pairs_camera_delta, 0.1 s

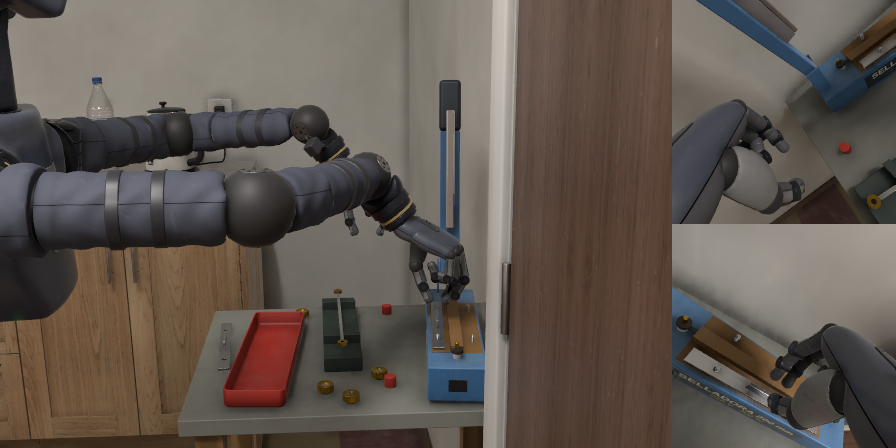R 160 111 1263, 4 97 24, 99 -1 -11, 11, tips 15 33 124, 24 60 125, 6 60 125, -10 40 66, -22 39 59. L 59 8 1505, 3 97 24, -99 0 11, 19, tips 15 -23 125, 15 -70 126, 6 -43 74, -10 -41 66, -22 -39 59. Base. Camera 525, -2 -97 -24

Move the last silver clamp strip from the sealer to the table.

R: position x=-1 y=+10 z=+3 rotation rx=+0.0 ry=+0.0 rz=-0.1 grip=-1 thumb thumb_x=+0 thumb_y=+0 thumb_z=+0 middle middle_x=+0 middle_y=+0 middle_z=+0 ring ring_x=+0 ring_y=+0 ring_z=+0 little little_x=+0 little_y=+0 little_z=+0 | L: position x=+0 y=+0 z=+0 grip=+1 thumb thumb_x=+0 thumb_y=+0 thumb_z=+0 index index_x=+0 index_y=+0 index_z=+0 middle middle_x=+0 middle_y=+0 middle_z=+0 ring ring_x=+0 ring_y=+0 ring_z=-1 little little_x=+1 little_y=+0 little_z=+0 | base forward=+0 left=+0 turn_left=+0.0
